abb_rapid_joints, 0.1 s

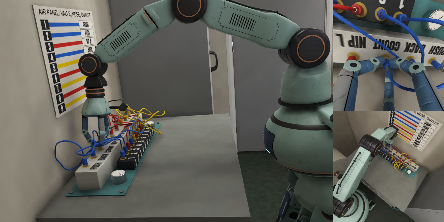R joints -8 55 62 11 56 -68, 654 134 937, 4 17 -98, 33 93 17, 7, tips 0 -18 145, 7 4 145, -6 5 145. Torso joints 322. Base. Camera 253 1001 1271, 18 -95 -26, -98 -16 -11
MoveAbsJ [-8.1,55.3,62.0,10.6,55.8,-68.5], vmax, fine, tool0;
g_MoveTo 6.6;
Set_thumb [0.0,-17.6,145.4];
Set_index [7.1,4.5,144.5];
Set_middle [-6.2,4.9,145.0];
Set_torso [322.2];
Set_base [0.0,0.0,0.0];

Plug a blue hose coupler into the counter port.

MoveAbsJ [-8.2,56.8,61.4,10.8,55.0,-68.5], vmax, fine, tool0;
g_MoveTo 19.1;
Set_thumb [0.0,6.1,131.6];
Set_index [-19.5,-10.8,121.7];
Set_middle [21.4,-12.4,121.3];
